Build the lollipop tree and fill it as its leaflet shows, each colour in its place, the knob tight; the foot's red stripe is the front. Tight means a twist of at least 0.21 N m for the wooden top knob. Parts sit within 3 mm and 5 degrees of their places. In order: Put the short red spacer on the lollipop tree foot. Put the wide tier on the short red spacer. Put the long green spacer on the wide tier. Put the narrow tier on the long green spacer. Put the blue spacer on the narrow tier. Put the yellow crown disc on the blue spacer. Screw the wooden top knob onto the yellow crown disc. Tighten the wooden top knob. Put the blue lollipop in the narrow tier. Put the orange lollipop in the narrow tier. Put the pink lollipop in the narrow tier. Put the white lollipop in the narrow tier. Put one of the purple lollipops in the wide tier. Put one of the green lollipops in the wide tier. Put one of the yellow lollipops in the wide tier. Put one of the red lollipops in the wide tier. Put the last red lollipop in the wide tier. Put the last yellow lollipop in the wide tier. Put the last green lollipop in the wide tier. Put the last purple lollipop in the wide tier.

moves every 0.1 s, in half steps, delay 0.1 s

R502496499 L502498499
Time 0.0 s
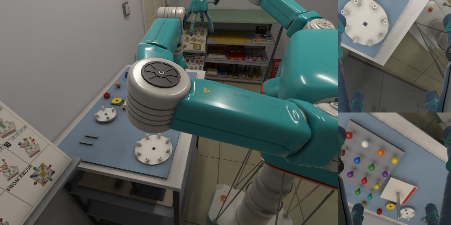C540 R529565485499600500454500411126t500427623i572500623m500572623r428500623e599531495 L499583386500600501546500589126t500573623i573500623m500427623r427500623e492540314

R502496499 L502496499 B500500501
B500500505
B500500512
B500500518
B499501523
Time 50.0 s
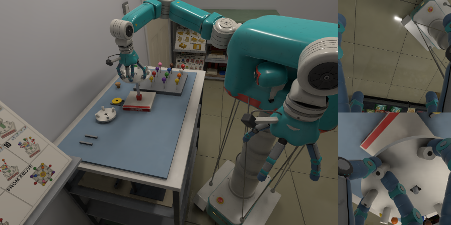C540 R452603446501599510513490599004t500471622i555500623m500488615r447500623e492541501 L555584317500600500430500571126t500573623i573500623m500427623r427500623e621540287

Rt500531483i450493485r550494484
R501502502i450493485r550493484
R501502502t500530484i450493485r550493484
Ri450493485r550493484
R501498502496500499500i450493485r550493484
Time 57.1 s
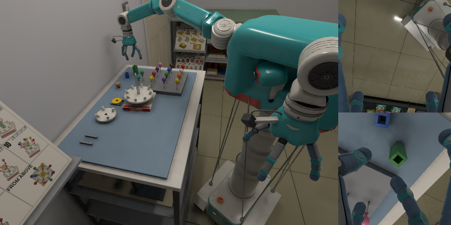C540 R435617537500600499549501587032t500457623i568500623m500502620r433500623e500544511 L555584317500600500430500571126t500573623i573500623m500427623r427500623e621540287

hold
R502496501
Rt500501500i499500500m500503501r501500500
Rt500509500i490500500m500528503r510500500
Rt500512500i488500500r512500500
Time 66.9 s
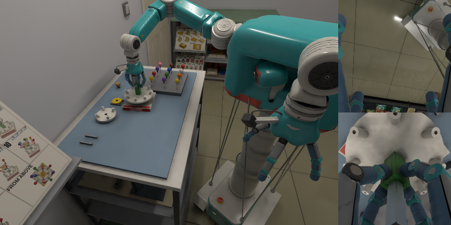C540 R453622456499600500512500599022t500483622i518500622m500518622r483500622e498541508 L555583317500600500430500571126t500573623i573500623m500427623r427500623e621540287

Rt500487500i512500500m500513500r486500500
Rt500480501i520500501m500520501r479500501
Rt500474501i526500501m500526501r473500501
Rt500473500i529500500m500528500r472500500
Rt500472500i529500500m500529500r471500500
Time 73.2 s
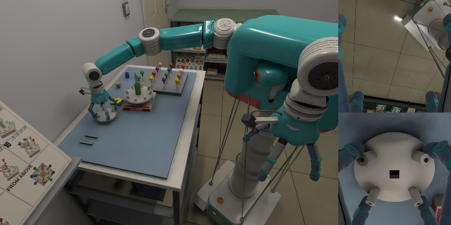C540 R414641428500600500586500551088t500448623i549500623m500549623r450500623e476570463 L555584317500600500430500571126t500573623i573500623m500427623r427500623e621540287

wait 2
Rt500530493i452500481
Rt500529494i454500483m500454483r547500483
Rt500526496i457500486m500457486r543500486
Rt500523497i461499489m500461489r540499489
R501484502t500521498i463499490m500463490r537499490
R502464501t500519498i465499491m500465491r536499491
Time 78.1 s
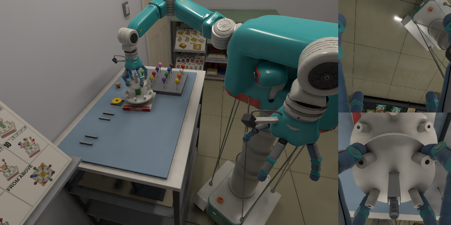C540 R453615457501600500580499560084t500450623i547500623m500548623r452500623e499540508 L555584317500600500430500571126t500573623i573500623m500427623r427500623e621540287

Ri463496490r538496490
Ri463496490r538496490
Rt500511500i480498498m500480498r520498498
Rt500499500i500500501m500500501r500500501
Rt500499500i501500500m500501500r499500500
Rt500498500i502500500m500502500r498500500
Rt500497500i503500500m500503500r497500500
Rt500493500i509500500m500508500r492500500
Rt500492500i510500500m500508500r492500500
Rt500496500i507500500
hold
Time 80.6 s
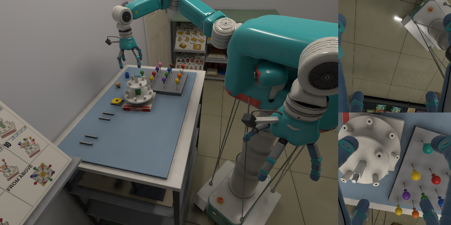C540 R446597474500600501566499575105t500441623i559500624m500559624r441500623e506536513 L555583317500600500430500571126t500573623i573500623m500427623r427500623e621540287

R461494600502466501500
R461498600501464502500
R461506600501462504500
R461520595503462503500
R464534588502464501500
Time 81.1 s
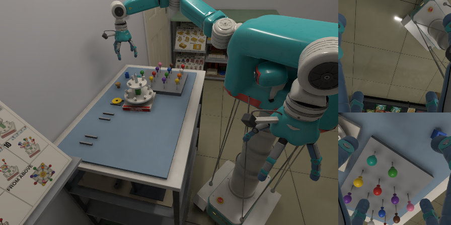C540 R435598501497600502537499593105t500441623i559500624m500559624r441500623e507536514 L555583317500600500430500571126t500573623i573500623m500427623r427500623e621540287

R466550582502464501500
R468564575503462503500
R471570570501464504500
R474572565501466504500
R479562553503470503500
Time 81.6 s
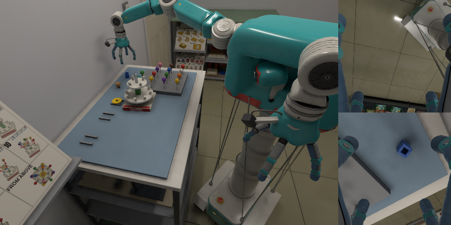C540 R426615522495600502504498600105t500441623i559500624m500559624r441500623e499542509 L555583317499600500430499571126t500573623i573500623m500427623r427500623e621540287

R485544537502478501500
R492524523501488502500
hold
hold
R500496500
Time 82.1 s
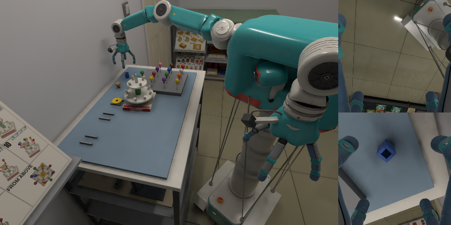C540 R423624530493600503490497599105t500441623i559500624m500559624r441500623e493552505 L555584317500600500430500571126t500573623i573500623m500427623r427500623e621540287

hold
hold
R503512497499500498500t500510500i493500500m500493500r508500500
R504530493t500514500i489500500m500489500r512500500
R506544492499498498500i489500500m500489500r512500500
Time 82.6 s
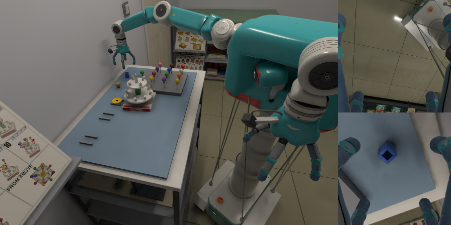C540 R423628529494600502490497600091t500449623i554500624m500553624r447500623e492553505 L555583317500600500430500571126t500573623i573500623m500427623r427500623e621540287

R506550492i489500500m500489500r512500500
R505550495499500498500i489500500m500489500r512500500
R501546498t500502500i488500500m500489500r512500500
R500536500t500505500i488500500m500488500r512500500
R500526500t500510500i489500500m500493500r505500500
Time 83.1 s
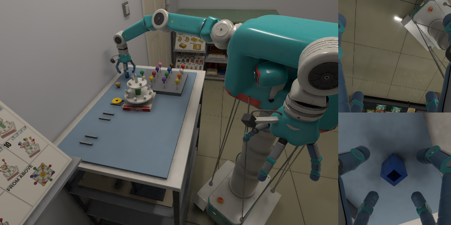C540 R424640527496600502490498599070t500456623i539500624m500539624r463500623e490560503 L555584317500600500430500571126t500573623i573500623m500427623r427500623e621540287

R502512501t500512500i494500500m500494500r505500500
Rt500503500i494500499m500494499r506500499
R501496502t500513496i479500492m500477492r523500492
Rt500503499i495500499m500496499r504500499
Rt500514496i484500494m500484494r515500494
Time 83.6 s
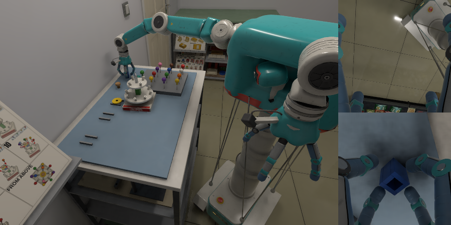C540 R424643527495600502490498599038t500470622i522500620m500522620r479500620e489563502 L555584317500600500430500571126t500573623i573500623m500427623r427500623e621540287

Rt500500502i503500503m500502503r497500503
Rt500507502i494500503m500494503r506500503
Rt500507503i507500504m500495504r492500504
Rt500510500m500497501
Rt500505500i506500500m500495500
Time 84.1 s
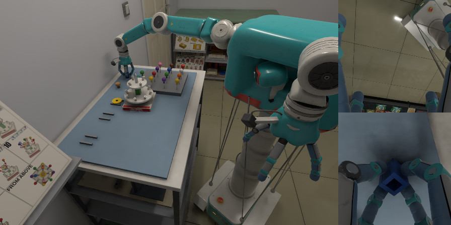C540 R424643527495600502490498599023t500480624i520500623m500516624r479500623e489563502 L555584317500600500430500571126t500573623i573500623m500427623r427500623e621540287

Rt500506497i489500496m500490495r510500496
Rt500517490i471500485m500472482r529500485
Rt500527481i460500471m500462467r540500472
Rt500530478i464500470m500460462r536500471
Rr535500472
hold
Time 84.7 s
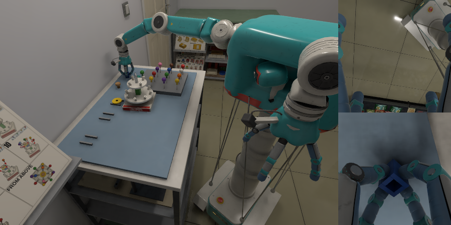C540 R424643527495600502490498599017t500483622i515500621m500514622r484500620e489563502 L555584317500600500430500571126t500573623i573500623m500427623r427500623e621540287

hold
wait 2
R500494500
R502474499
R505452497
R511432480498504501500
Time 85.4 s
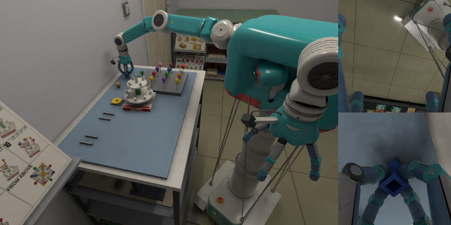C540 R424638527495600502490497599017t500484622i515500621m500514622r484500620e491558504 L555584317500600500430500571126t500573623i573500623m500427623r427500623e621540287

R517420464498506501500
R521412455500506500500
R523410448500508500500
R523412446500508500500
R524416444499506498500
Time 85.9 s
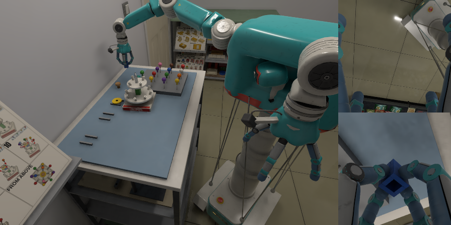C540 R429618516495600502496498600017t500484622i515500621m500514622r484500620e499543510 L555584317500600500430500571126t500573623i573500623m500427623r427500623e621540287

R528424434499508498500
R532434425500508500500e530486519
R538448417500508500500
R540462410498508499500
R540472409499508498500
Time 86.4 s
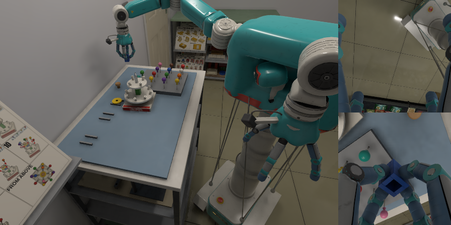C540 R437600495495600503503497600017t500483622i515500621m500514622r485500620e508536515 L555584317500600500430500571126t500573623i573500623m500427623r427500623e621540287

R539478407499508498500
R540482404500508500500
R541482406498508501500
R540482410498506499500
R536484418499506498500
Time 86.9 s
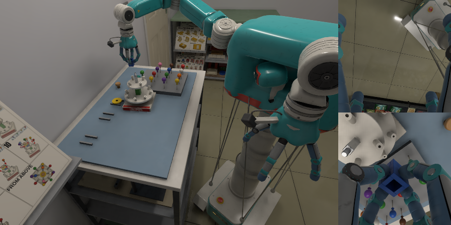C540 R448595469495600503510498599017t500483622i515500621m500514622r485500620e508535514 L555583317500600500430500571126t500573623i573500623m500427623r427500623e621540287

R527488437500506500500
R520490457
R511492480i465501471m500461464r534501473
Ri465501471r534501473
Ri465501471r534501473
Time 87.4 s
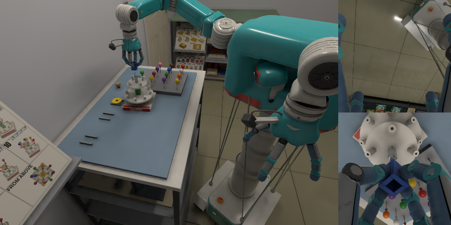C540 R454593457496600503513498599017t500483622i515500621m500514622r485500620e503536511 L555584317500600500430500571126t500573623i573500623m500427623r427500623e621540287

Ri465501471r534501473
R500500500i465501471r534501473
R500512500498500499500i465501471r534501473
R499526502497498497500i465501471r534501473
R499530502i464501471r534501473
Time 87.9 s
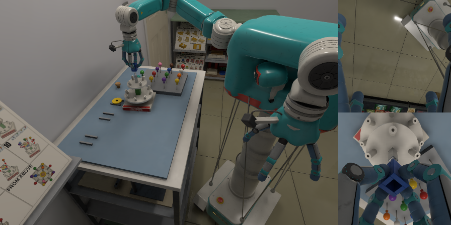C540 R453596457496600502513499599017t500483622i515500621m500514622r485500620e503537511 L555584317500600500430500571126t500573623i573500623m500427623r427500623e621540287

R500528500i464501471r534501473
R502522499i465501471r534501473
R502514501i465501471r534502473
R501506502i465502470r534502473
Ri464502470r534502473
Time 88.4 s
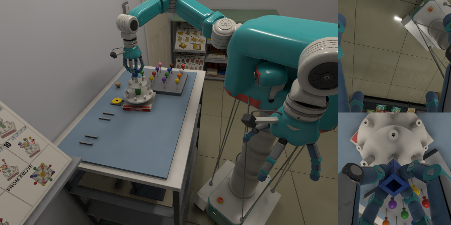C540 R453603457497600501512499599017t500483622i515500621m500514622r485500620e502537510 L555584317500600500430500571126t500573623i573500623m500427623r427500623e621540287

Ri465502470r534502473
Ri465502470r534502473
R502498501i465502470r534502473
R502512501i465502470r534502473
R500524500i465502470r534502473
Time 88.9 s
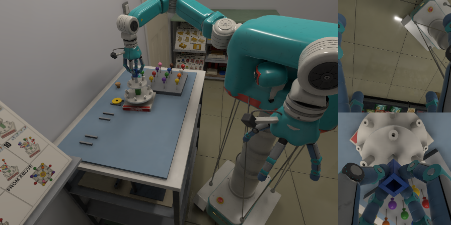C540 R453604457497600502512499599017t500483622i515500621m500514622r485500620e502538510 L555583317500600500430500571126t500573623i573500623m500427623r427500623e621540287

R500528500498500501500i464502470r534502473
R502526501i465502470r534502473
R502520499i465502470r534502473
R500514500i464502470r534502473
R500506500i464502470m501461463r534502473
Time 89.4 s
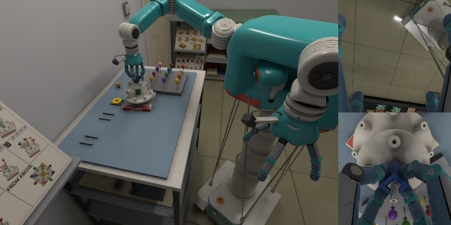C540 R453611457497600501512500599017t500483622i515500621m500514622r484500620e501539509 L555584317500600500430500571126t500573623i573500623m500427623r427500623e621540287

Ri464502470r534502473
Ri464502470r534502473
Ri464502470r534502473
Rt500523485i471502479m501467475r528502481
Rt500508496i489501495m500487494r511501495
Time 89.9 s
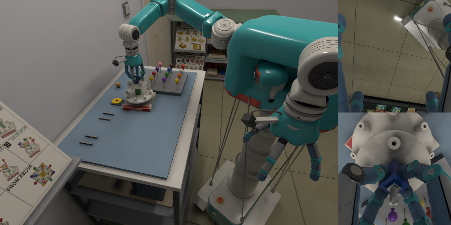C540 R453612457497600501512500599017t500483622i515500621m500514622r484500620e501539509 L555583317500600500430500571126t500573623i573500623m500427623r427500623e621540287

Rt500499500i501500500m500501500r499500500
Rt500498500i502500500m500502500r498500500
Rt500497500i502500500m500503500r498500500
Rt500497500i503500500m500503500r497500500
Rt500495500i506500501m500509500r493500501
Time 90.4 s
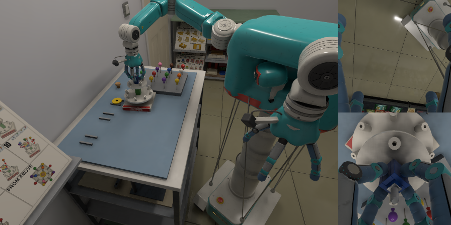C540 R453612457497600501512500599024t500480623i518500622m500518623r481500621e501539509 L555584317500600500430500571126t500573623i573500623m500427623r427500623e621540287

Ri506500501m500508500
Rt500497500m500506500r496500502
Ri503500501m500502500
Rr499500501
hold
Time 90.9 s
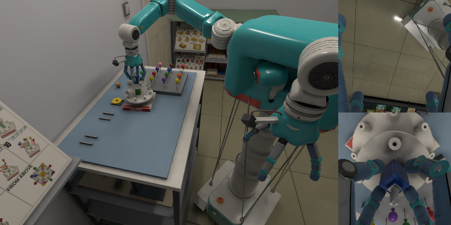C540 R453612456497600501512500599037t500475623i524500623m500525623r475500623e501539509 L555584317500600500430500571126t500573623i573500623m500427623r427500623e621540287

R501494502
R501476502
R501452502
R496428501500504500500
R486414502500508500500
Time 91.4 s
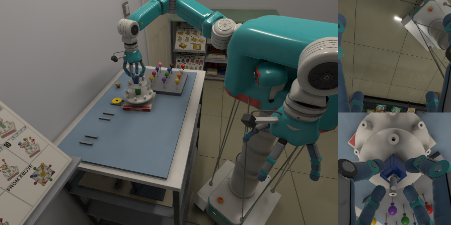C540 R453605457497600501513500599037t500475623i525500623m500525623r475500623e502538510 L555584317500600500430500571126t500573623i573500623m500427623r427500623e621540287

R459424503500514500500
R433444504499520498500
R414476504499522498500
R410508504499522498500e453520450
R422542504499524498500
